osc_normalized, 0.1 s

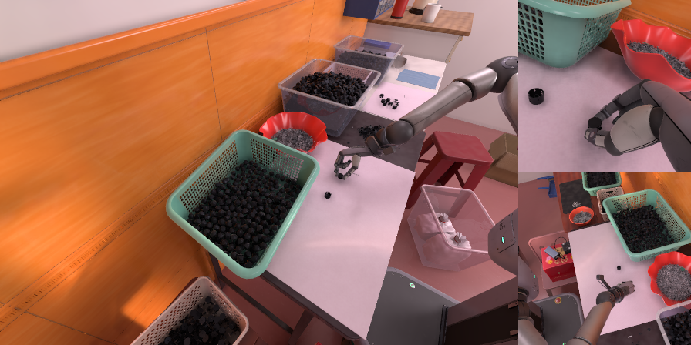R 485 -73 24, 0 54 -84, 100 0 0, 3, tips 13 27 104, 14 49 105, 5 37 59, -8 34 53. Camera 410 498 556, 40 -58 -71, -82 -57 0

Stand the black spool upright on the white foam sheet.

[-0.009, 0.003, -0.001, -0.104, -0.001, -0.001, 0.97, 0.000, 0.000, 0.000, 0.000, 0.000, 0.000, 0.000, 0.000, 0.000, 0.000, 0.000, 0.000]
